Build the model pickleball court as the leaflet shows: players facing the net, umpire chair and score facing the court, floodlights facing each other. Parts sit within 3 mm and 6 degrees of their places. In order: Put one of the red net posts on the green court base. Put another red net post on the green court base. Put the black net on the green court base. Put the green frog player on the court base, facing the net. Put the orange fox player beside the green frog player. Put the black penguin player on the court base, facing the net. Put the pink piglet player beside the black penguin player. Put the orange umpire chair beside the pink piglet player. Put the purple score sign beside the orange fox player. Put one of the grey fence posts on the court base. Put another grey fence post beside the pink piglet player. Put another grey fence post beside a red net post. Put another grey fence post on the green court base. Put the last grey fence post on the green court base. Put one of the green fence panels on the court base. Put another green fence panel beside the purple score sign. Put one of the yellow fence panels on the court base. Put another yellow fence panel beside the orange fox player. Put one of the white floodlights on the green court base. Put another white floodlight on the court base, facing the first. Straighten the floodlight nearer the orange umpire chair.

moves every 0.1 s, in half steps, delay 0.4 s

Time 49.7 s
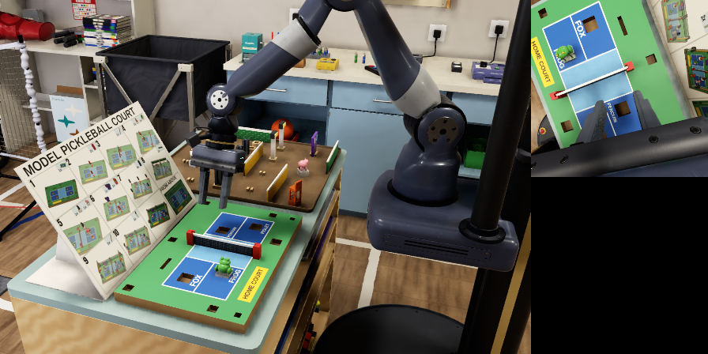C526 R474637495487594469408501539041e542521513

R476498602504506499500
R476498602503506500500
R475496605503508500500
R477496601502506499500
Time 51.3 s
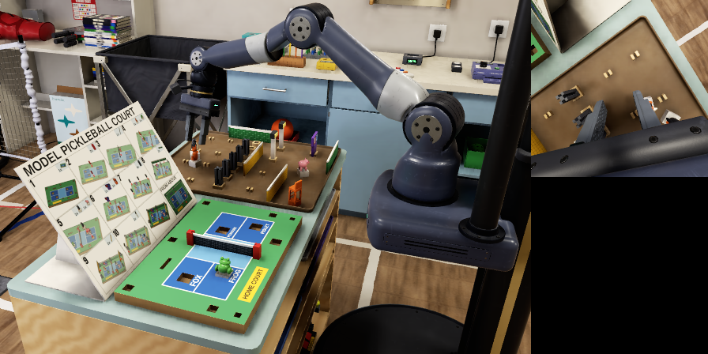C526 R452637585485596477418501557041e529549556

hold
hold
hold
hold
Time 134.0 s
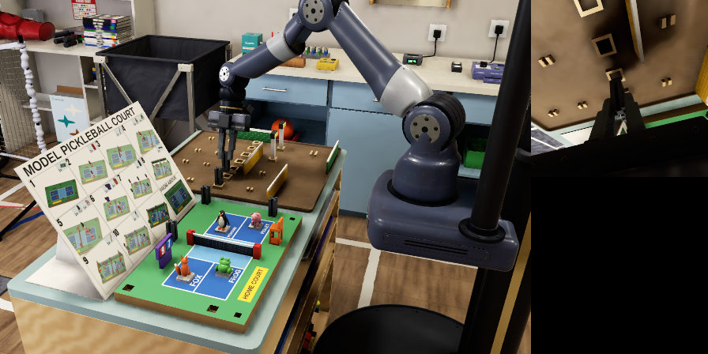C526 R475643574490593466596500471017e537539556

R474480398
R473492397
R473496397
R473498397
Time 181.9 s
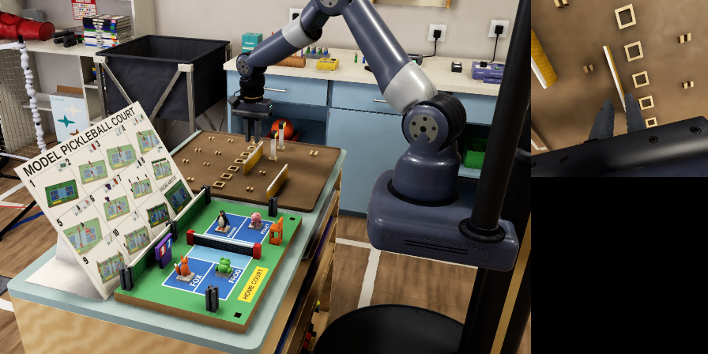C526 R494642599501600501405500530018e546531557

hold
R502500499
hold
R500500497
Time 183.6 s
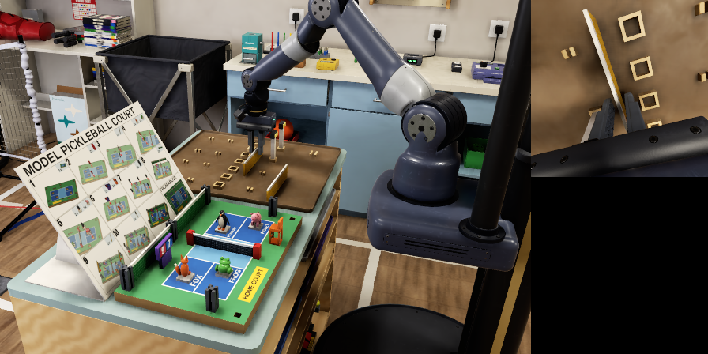C526 R496655606500600500405500530018e544539564

hold
hold
hold
hold
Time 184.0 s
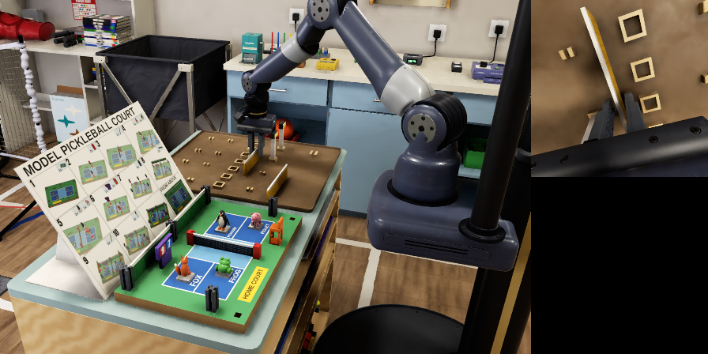C526 R496656606500600500405500530018e543540564

hold
hold
hold
R502496499
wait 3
R503470500
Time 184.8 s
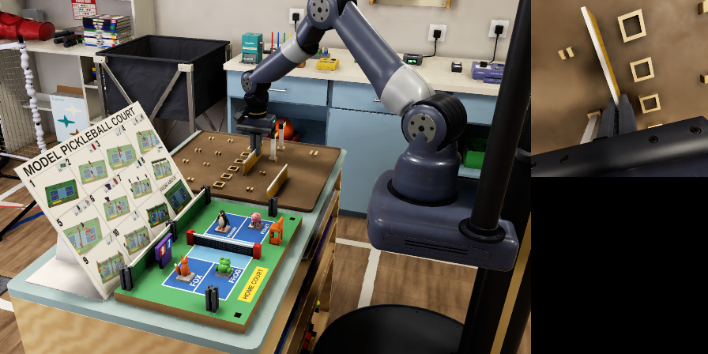C526 R496656606500600500405500530003e543540564

R503438500
R502410499
R501400494500502500500
R500402474500512500500
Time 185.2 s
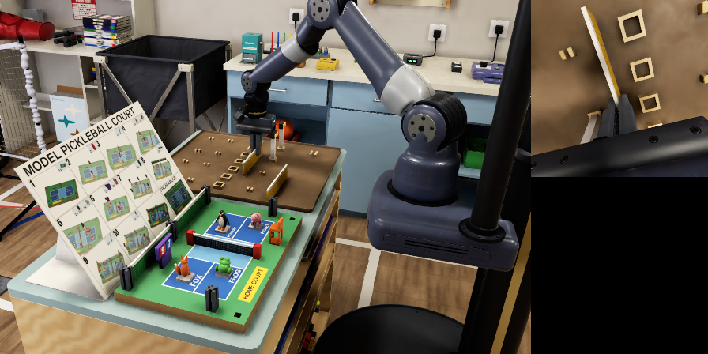C526 R496655606500600500405500530003e543540564

R500422452499526498500
R500448424499540498500
R499472404500550500500
R498486393500556500500
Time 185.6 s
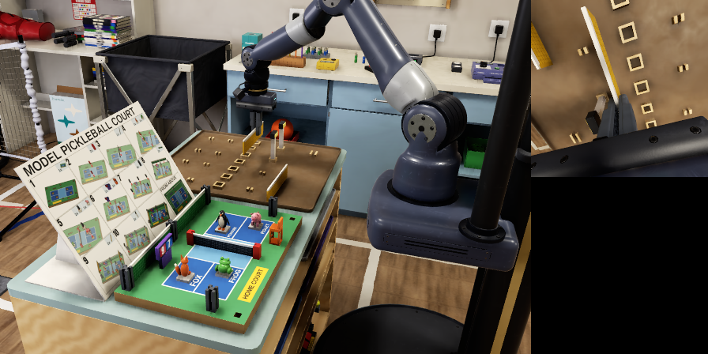C526 R496636605500600500405500532003e548531559

R498492393498558501500
R498496396498558501500
R498498393500558500500
R499500394500558500500
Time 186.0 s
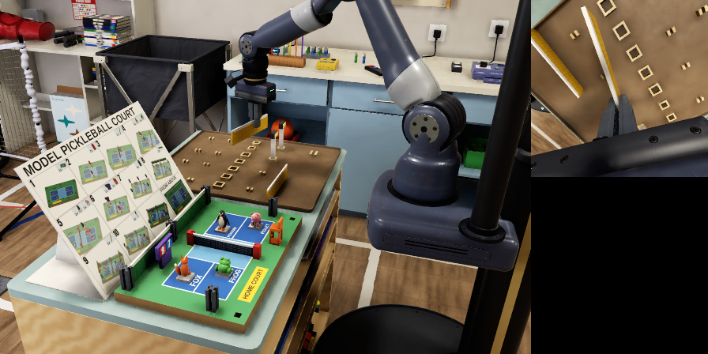C526 R495626587500600500420500560003e553521548

R498500396498558501500
R498498396498558501500
R498498393498558501500
R499504394498558501500
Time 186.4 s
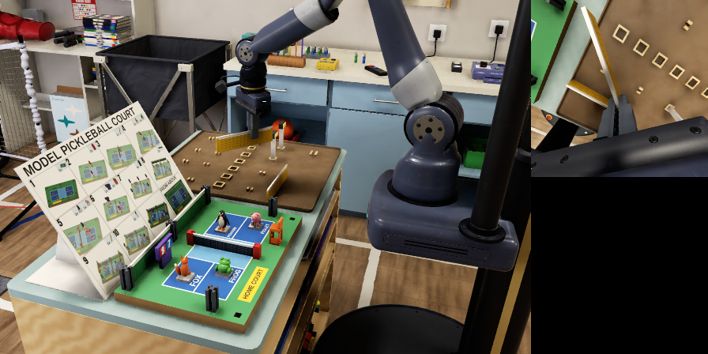C526 R495625564500600501453500588003e555515536

R498510396498558501500
R498522406497552500500
R500534422497544500500
R499542453498526501500
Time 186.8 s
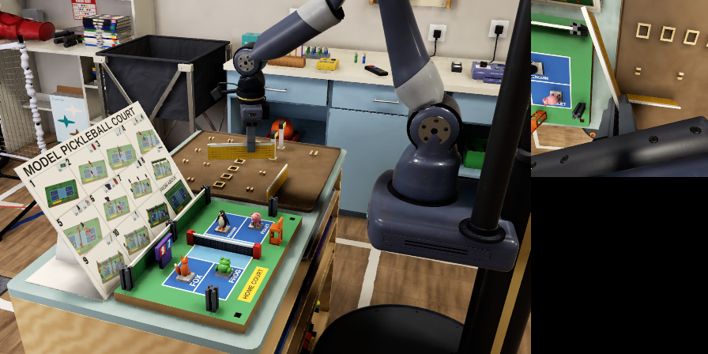C526 R494626541500600501495499600003e557512526

R501542482
R500526497500502500500
R501508502
hold
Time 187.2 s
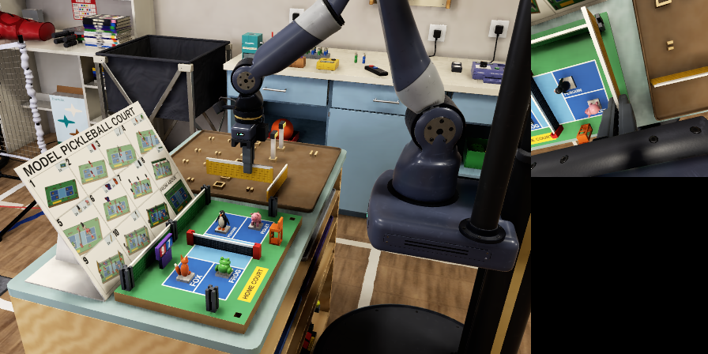C526 R494630523500600500527500596003e555513518

hold
hold
hold
hold
R501500502
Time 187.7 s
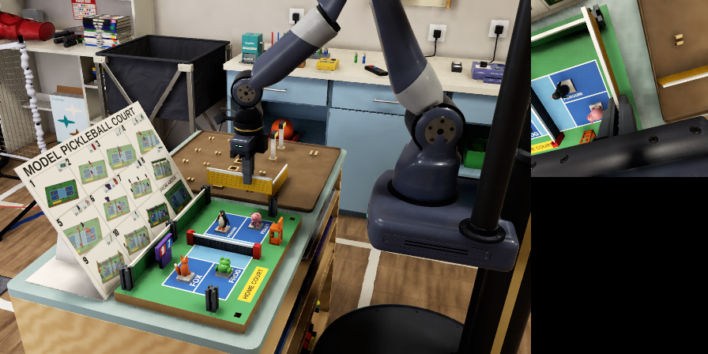C526 R493636521500600500531500595003e551515518

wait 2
R501498502
hold
R500502500
R498508501
R498510501
R501510502
R503510500
R503512500
R500510500
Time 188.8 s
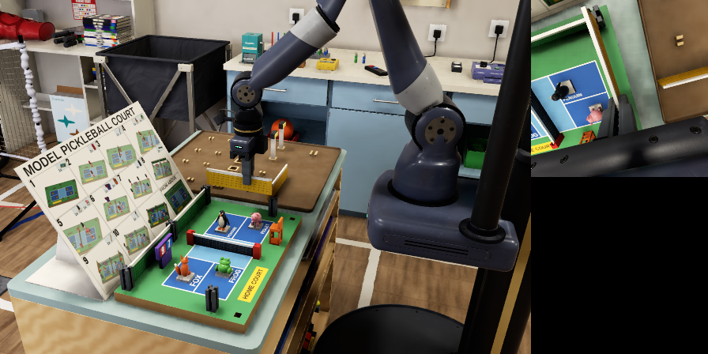C526 R493637521500600500531500595003e550516518

hold
hold
hold
R503512500
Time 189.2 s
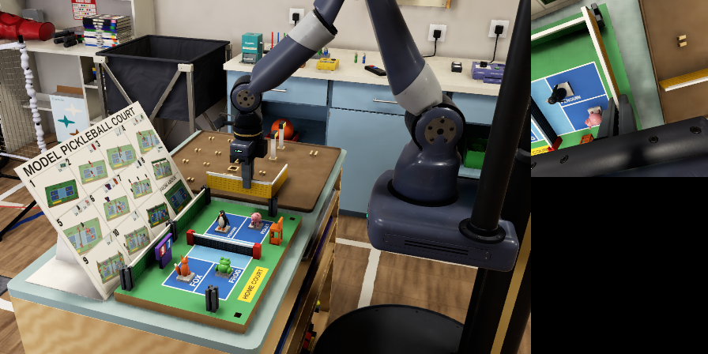C526 R493640521500600500531500595003e548517518

R503526500
R501532502
R501528502
R503528500
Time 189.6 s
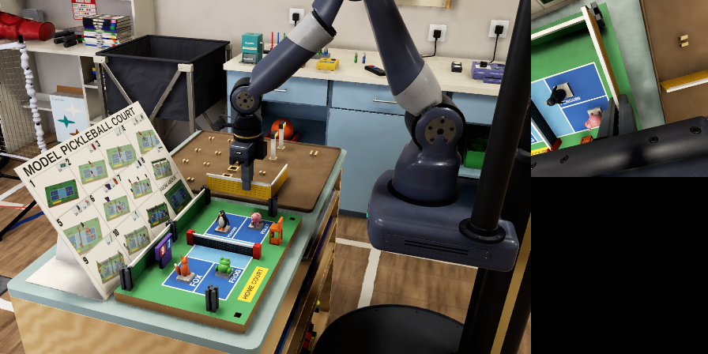C526 R493641521500600500531500595003e548517518

R503528500
R501518502
hold
hold
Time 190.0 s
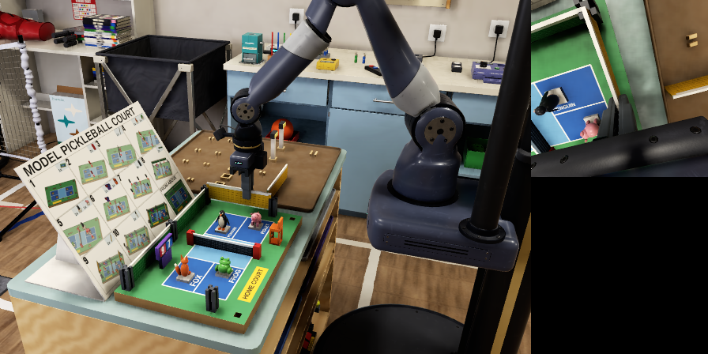C526 R493648521500600500531500595003e543520518

R503498500500500500510
hold
hold
R500500500
R500494500
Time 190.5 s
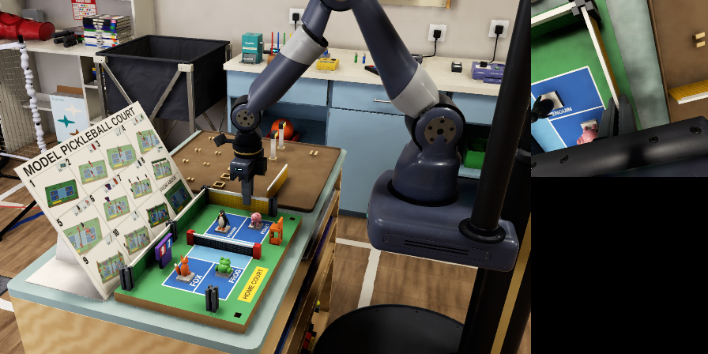C526 R493651521500600500531500595003e541522519

R501470502
R502446503498504501505
R509442515498520501500
R516454528500538500500
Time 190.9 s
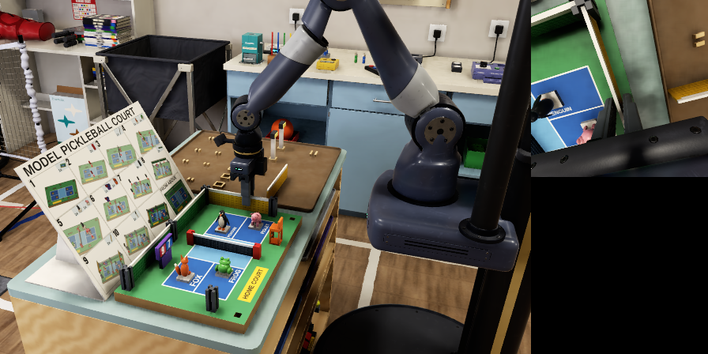C526 R493651521501600500531500595013e541522519

R521472537500550500500
R523486540500556500500
R523494543500560500500
R522498541500558500500
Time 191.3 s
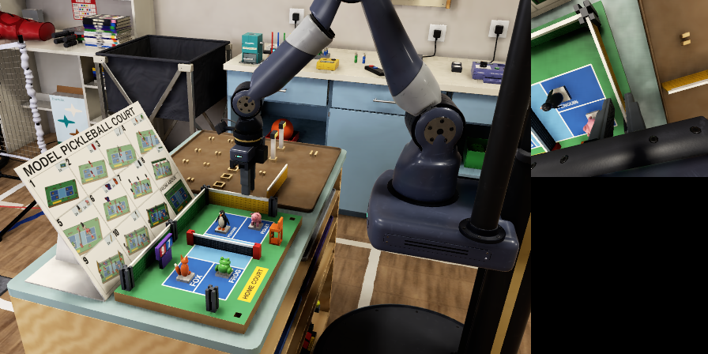C526 R494642522500600500537500593018e547517519

R523500540500558500500
R523502540502556499500
R523504543502558499500
R522506541500558500500
